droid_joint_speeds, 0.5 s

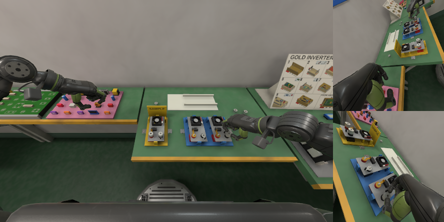R joints 101 94 -112 138 68 -48 20, 340 -281 50, 0 0 -100, 87 50 0, 7, tips 18 31 107, 18 61 108, 6 45 62, -10 42 56, -21 42 51. L joints 83 80 -72 111 108 -67 -26, 420 303 149, 0 0 -100, -57 82 0, 15, tips 17 -26 106, 17 -68 108, 6 -44 74, -10 -40 66, -21 -39 60. Torso joints 339. Base. Head 0 50. Camera 98 0 499, 64 0 -77, 0 -100 0

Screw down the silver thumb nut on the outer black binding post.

[-0.06, -0.14, 0.10, -0.40, 1.15, -0.04, -1.77, 0.85, 0.000, -0.020, 0.006, -0.002, 0.024, 0.007, 0.000, 0.000, 0.000, 0.000, 0.000, 0.000, 0.000, 0.000, 0.000, 0.00, 0.00, 0.00, 0.00, 0.00, 0.00, 0.00, 0.84, 0.000, 0.000, 0.000, 0.000, 0.000, 0.000, 0.000, 0.000, 0.000, 0.000, 0.000, 0.000, 0.000, 0.000, 0.000, 0.000, 0.000, 0.000, 0.000, 0.00, 0.00]
